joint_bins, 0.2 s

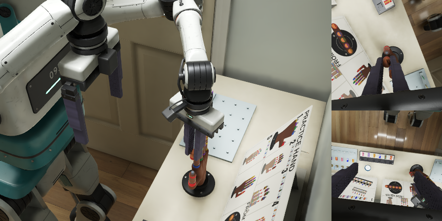R joints 143 30 -97 87 -44 111 -117, 360 -139 477, 0 0 -100, 0 100 0, 128. L joints 107 15 -100 79 -73 88 -45, 497 47 219, -1 0 -100, -96 29 1, 16. Torso joints 371. Base. Camera 729 -650 1094, -29 65 -70, 92 40 -1

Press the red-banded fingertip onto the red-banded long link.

128 128 128 128 128 128 128 255 119 130 123 134 120 118 132 1 128 128 128 128
